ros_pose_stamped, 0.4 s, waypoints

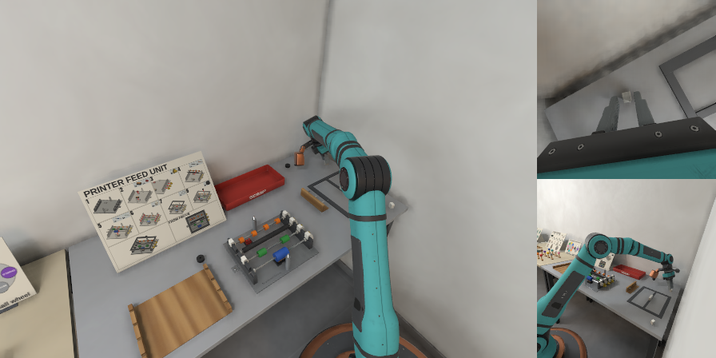R 641 -696 37, -22 -35 -91, -85 52 0, 27. Camera 143 375 793, 51 -61 -61, -78 -63 -1
pose: {position: {x: 0.6410, y: -0.6960, z: 0.0367}, orientation: {x: 0.477, y: -0.853, z: 0.100, w: 0.184}}
gripper: {position: 0.0268}

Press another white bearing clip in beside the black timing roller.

pose: {position: {x: 0.6383, y: -0.6997, z: 0.0246}, orientation: {x: 0.479, y: -0.853, z: 0.100, w: 0.182}}
